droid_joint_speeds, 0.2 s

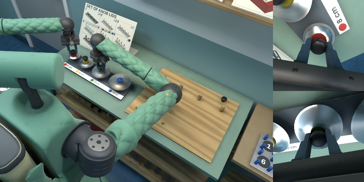R joints 74 8 -77 106 77 -104 92, 599 208 90, 0 0 -100, 5 -100 0, 32. L joints 94 79 -97 124 89 -87 -93, 600 448 94, 1 0 -100, -67 74 0, 32. Torso joints 596. Base. Camera -149 -531 1124, 54 34 -77, 57 -82 4

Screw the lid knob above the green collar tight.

[-0.15, -0.04, 0.14, 0.00, -0.13, -0.17, 1.96, 1.00, 0.00, 0.01, 0.00, 0.00, 0.01, 0.01, -2.02, 1.00, 0.000, 0.000, 0.000, 0.00]
